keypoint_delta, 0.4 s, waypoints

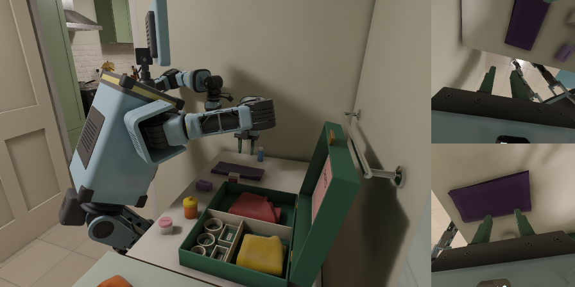R 144 466 1099, -1 100 1, 93 1 -36, 47. L -10 365 1229, 0 100 0, -34 0 -94, 31. Base. Camera 1389, 0 36 93, 100 0 0

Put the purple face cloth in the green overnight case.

R468574518500499499500500498
